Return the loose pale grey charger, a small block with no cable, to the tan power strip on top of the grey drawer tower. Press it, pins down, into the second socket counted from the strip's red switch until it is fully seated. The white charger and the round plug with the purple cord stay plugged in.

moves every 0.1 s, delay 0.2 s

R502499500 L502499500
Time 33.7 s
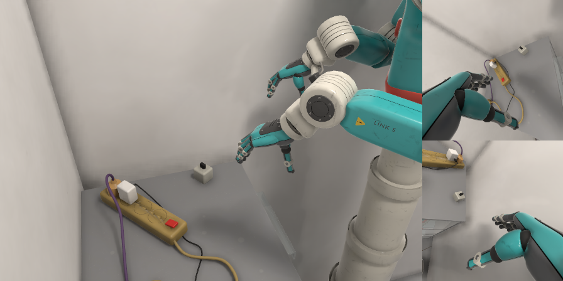C537 R536605427500600500413500550063t510492581i514569582m503570583r492570580l481569568e596585445 L519600369500600500587500451063t510508581i514431582m503430583r492430580l481431568e580564333

hold
Lr500507501l500501501
R501500501 L501500501i501500500m501500500r500528496l501516505
Li502500500r501542478l504536497
Lr502535465l505541479
Lm501500500r501516471l504527470
Lr500503485l501508474
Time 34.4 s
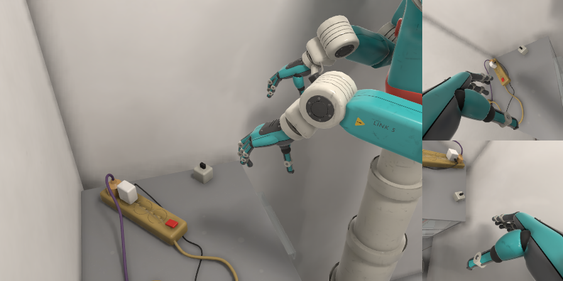C537 R536605427500600500413500550063t510492581i514569582m503570583r492570580l481569568e596585445 L518600369501600500587500451063t510508581i515431582m503430583r492457576l483448572e579565333

Lr500500496l500500489
Lt500499500i500501500m500501500r500500496l500499495
L499499505501501500500t500493501i500507501m500505500
L493499514502502499500t500493501
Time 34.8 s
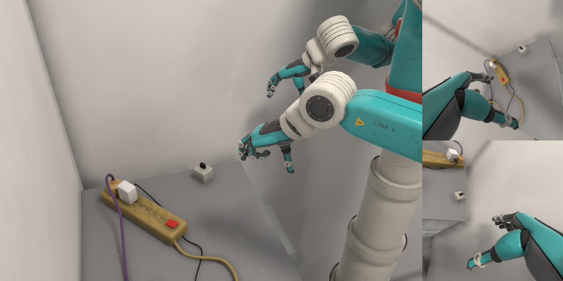C537 R536605427500600500413500550063t510492581i514569582m503570583r492570580l481569568e596585445 L518600369501600500587500451063t510508581i516431582m504430583r493474547l486474541e579565333

L487499524504503497500i500505500m500505500
L481499533506503496500i500501500m500501500
L478499538507504495500t500482500i499508501m500509500r500500499l500500499
L477499539507505495500t500497500i500502500m500502500r501500500l500500501
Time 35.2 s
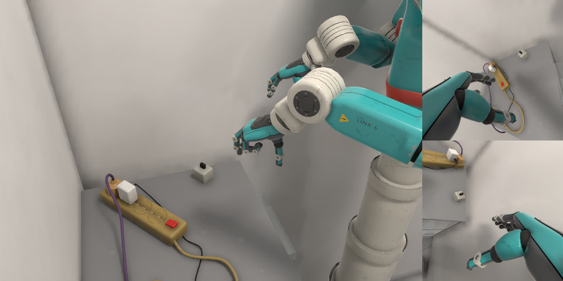C537 R536605427500600500413500550063t510492581i514569582m503570583r492570580l481569568e595585445 L515600375503600503586499448055t510501582i516437583m504435583r493474544l486474539e573567334

L477499539507505495500t501480498i499511500m500511499r500500499l500500499
L478499539507504495500t500509499i500496499m500498500r500500501l500500501
L478500539508504495500
L477501540508505496500
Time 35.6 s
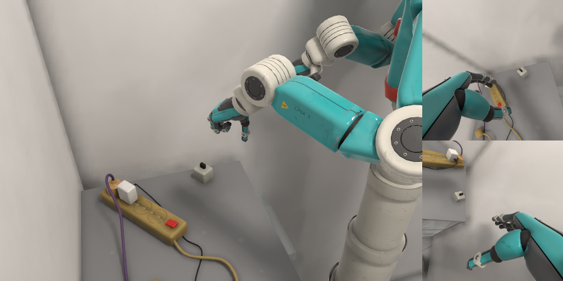C537 R535605427500600500413500550063t510492581i514569582m503570583r492570580l481569568e596585445 L506600389510599512582499443041t510492583i515442583m504440583r494474543l486474539e555571342

L477501540507505496500
L478502539507505495500
L482502532506504496500r500500499
L488502523505502498500
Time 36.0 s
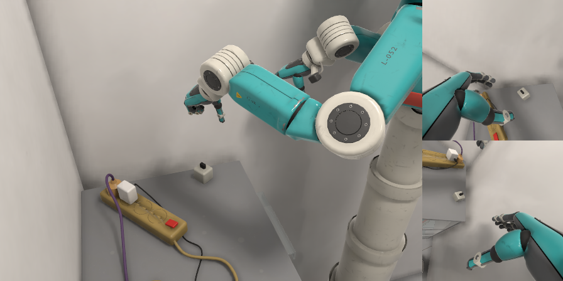C537 R536605427500600500413500550063t510492581i514569582m503570583r492570580l481569568e596585445 L493601409520595523578499437051t510500582i515438583m504439583r493474544l486474540e542573357

L494501513503501499500
hold
hold
hold
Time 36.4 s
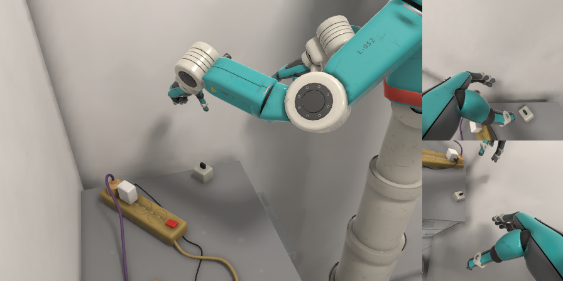C537 R536605427500600500413500550063t510492581i514569582m503570583r492570580l481569568e596585445 L487602419525592529575500434052t510500582i515438583m504439583r493474543l486474540e536572368

hold
hold
hold
L503498501
hold
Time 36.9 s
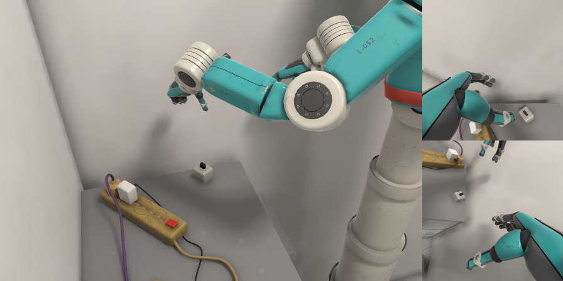C537 R536605427500600500413500550063t510492581i514569582m503570583r492570580l481569568e596585445 L487602419525592529575500434052t510500582i515438583m504439583r493474543l486474540e535572368

hold
hold
R502501500 L502502500
R502507500e499507500 L502507500e500508503
R502514501e498515500 L502513500e499515503
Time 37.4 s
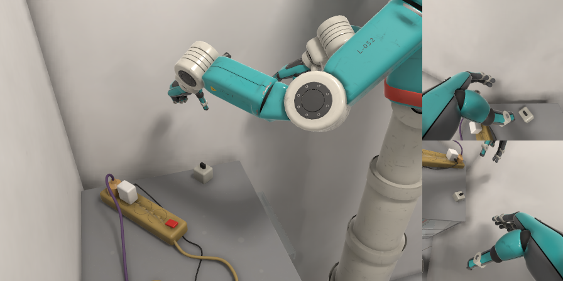C537 R536605427500600500413500550063t510492581i514569582m503570583r492570580l481569568e596585445 L487602420525592529575500434052t510500582i515438583m504439583r493474543l486474540e536572368

R502519501e498520500 L502519500e499520502
R501524500e499521500 L502524500e499521502
R501526500e500521500 L502525500e499521502
R502523500e499520500 L502522500e499520502
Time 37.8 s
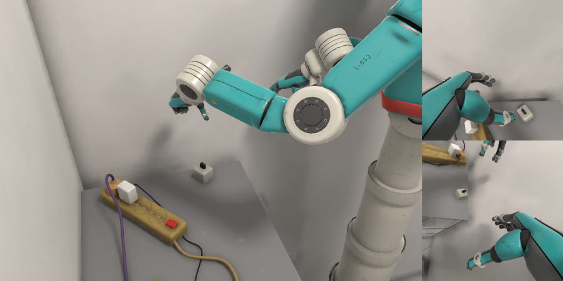C537 R536612427500600500413500550063t510492581i514569582m503570583r492570580l481569568e596591445 L487609420525592529575500434052t510500582i515438583m504439583r493474543l486474540e536578368

R502520500e499520500 L502520501e498519501
R502519500e498520500 L502519501e498519501
R501519501e498520500 L502518500e498520501
R501518501e498520500 L502518500e499520501
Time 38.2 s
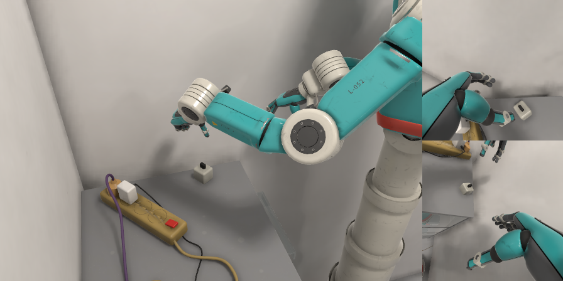C537 R536622427500600500413500550063t510492581i514569582m503570583r492570580l481569568e596600445 L487618420525592529575500434052t510500582i515438583m504439583r493474543l486474540e536587368

R502519500e498520500 L502519500e498520501
R502519500e498520500 L502519500e498520501
R501519500e498520500 L502519500e498520501
R501518500e498520500 L502518500e498520501
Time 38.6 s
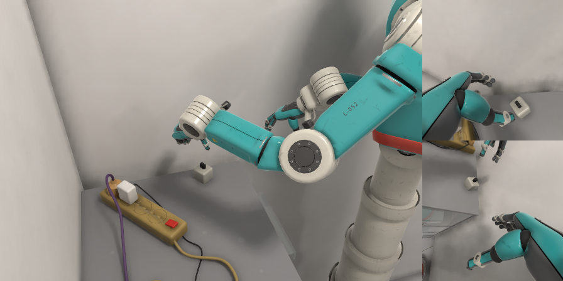C537 R536630427500600500413500550063t510492581i514569582m503570583r492570580l481569568e596609445 L487627420525592529575500434052t510500582i515438583m504439583r493474543l486474540e536596368

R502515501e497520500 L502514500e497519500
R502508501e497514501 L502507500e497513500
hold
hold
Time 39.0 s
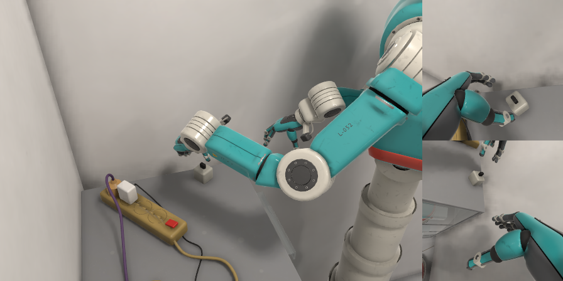C537 R536639427500600500413500550063t510492581i514569582m503570583r492570580l481569568e596618445 L487635419525592529575500434052t510500582i515438583m504439583r493474543l486474540e535605367

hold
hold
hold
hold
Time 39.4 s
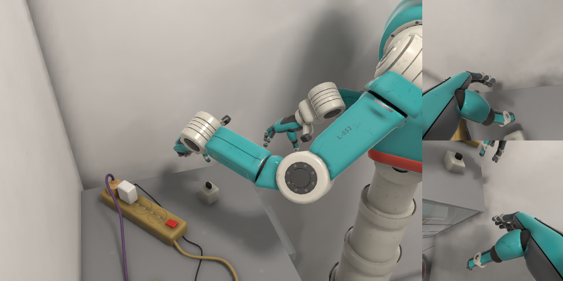C537 R536639427500600500413500550063t510492581i514569582m503570583r492570580l481569568e595619446 L487635419525592529575500434052t510500582i515438583m504439583r493474543l486474540e535606367

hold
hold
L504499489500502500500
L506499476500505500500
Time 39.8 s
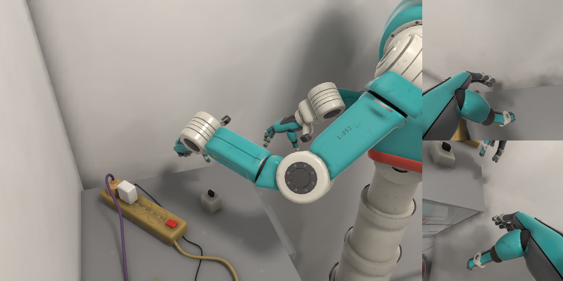C537 R536639427500600500413500550063t510492581i514569582m503570583r492570580l481569568e595619446 L487635419525592529575500434052t510500582i515438583m504439583r493474543l486474540e535606367

L508500462500507500500
L510504455500509500500
L511516462500508500500
L510527475499506500500
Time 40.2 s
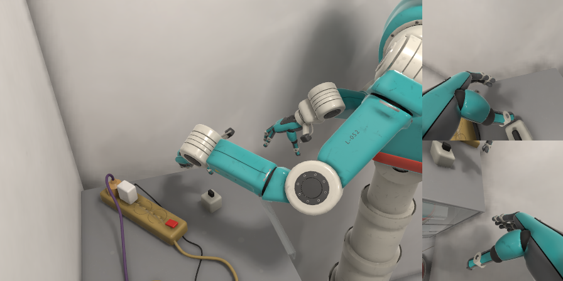C537 R536639427500600500413500550063t510492581i514569582m503570583r492570580l481569568e595619445 L490636407528592527569500428052t510500582i515438583m504439583r493474543l486474540e537605360

L509530489
L508528500
L506521504
L505513503
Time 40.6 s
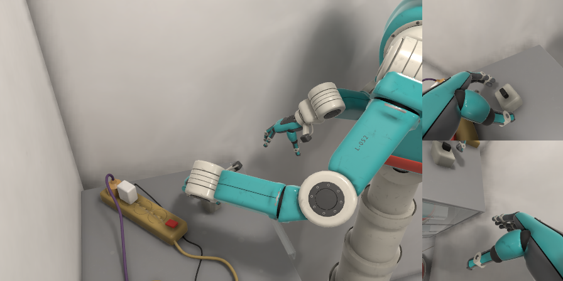C537 R536639427500600500413500550063t510492581i514569582m503570583r492570580l481569568e596619446 L493647398530592524564500423052t510500582i515438583m504439583r493474543l486474540e541606355

L503505501
L502501500
hold
hold
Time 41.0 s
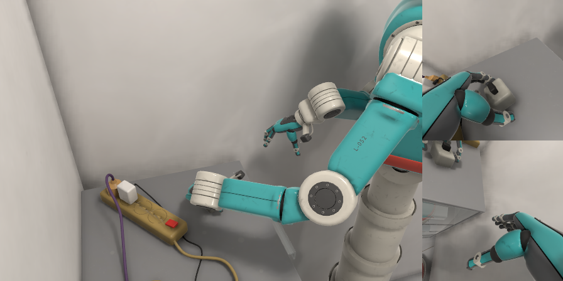C537 R536639427500600500413500550063t510492581i514569582m503570583r492570580l481569568e595619446 L495652399530592524564500423052t510500582i515438583m504439583r493474543l486474540e542608357

Lt500493500i500507500m500506500
Lt500487500i500513500m500512500
Lt500487500i500512500m500512500
Lt500494500i500506500m500507500
Lt500492499i500503500m500503499l500500499
Lt501481496i499508499m500507498r500500498l501500498
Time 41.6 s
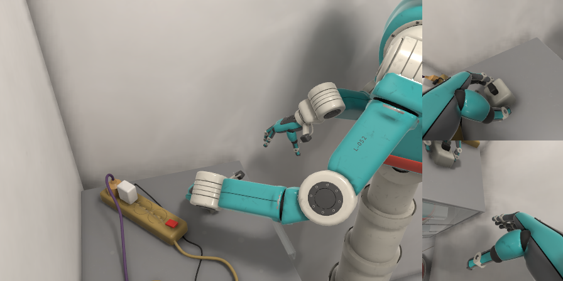C537 R536639427500600500413500550063t510492581i514569582m503570583r492570580l481569568e595619446 L494652399530592524564500423036t510492582i515447583m504446583r493474543l486474540e542608357

Lt502472492i499512498m500511496
Lt503474492i499513497r500500498
L502498501t503473491i499516496m499515495r500500498l500500498
L501492500500498500500
